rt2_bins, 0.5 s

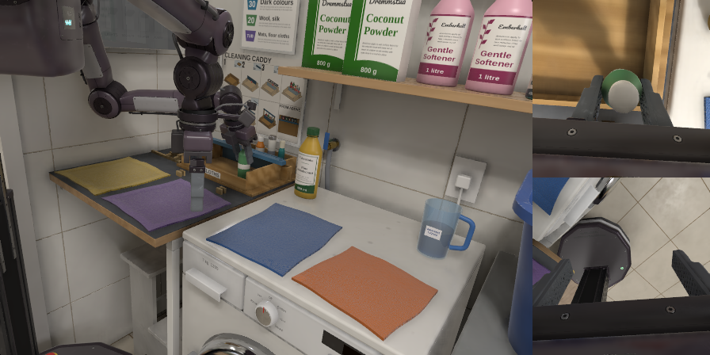R 384 -223 1044, 0 0 -100, 0 -100 0, 110. L 547 260 955, 28 24 -93, 64 -77 0, 39. Base. Camera 367 -879 1321, 21 91 -35, 98 -19 8

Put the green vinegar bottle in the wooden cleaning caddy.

0 128 128 128 128 128 128 0 127 129 176 127 127 128 172 128 128 128
